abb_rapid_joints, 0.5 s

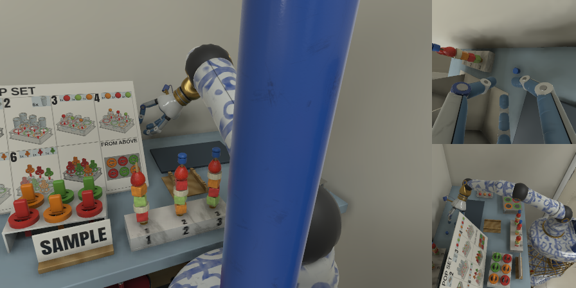R joints -4 58 -31 59 79 74 73, 746 52 97, 36 66 -66, -26 -61 -75, 32, tips 0 -24 147, 21 12 147, -21 12 146. Torso joints 474. Base. Camera -178 248 438, 82 -41 -40, -43 -90 5
MoveAbsJ [-3.9,58.2,-31.5,58.7,79.3,74.0,73.2], vmax, fine, tool0;
g_MoveTo 31.9;
Set_thumb [0.0,-23.9,146.6];
Set_index [20.6,11.6,146.9];
Set_middle [-21.0,12.4,146.5];
Set_torso [474.4];
Set_base [0.0,0.0,0.0];

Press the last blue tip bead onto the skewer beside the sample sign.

MoveAbsJ [-2.3,63.0,-28.4,57.4,82.7,70.2,72.9], vmax, fine, tool0;
Set_thumb [0.0,-23.1,146.6];
Set_index [20.7,11.6,146.8];
Set_middle [-21.0,12.5,146.4];
